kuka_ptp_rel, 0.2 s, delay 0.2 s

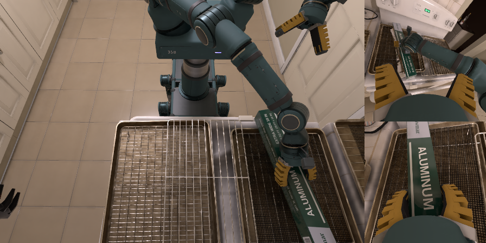R joints -35 87 -4 36 137 -33 49, 743 264 993, 64 20 -74, 21 -97 -8, 57. L joints 18 -15 -1 141 85 26 71, 440 246 1226, 80 -37 -47, -27 -93 26, 87. Torso joints 167. Camera 929 -70 1665, -49 0 -87, -1 100 0

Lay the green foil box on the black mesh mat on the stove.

R: PTP_REL {A1 0.03, A2 0.08, A3 0.00, A4 -0.08, A5 0.00, A6 0.03, A7 -0.02}
R: GRIP(82.2)
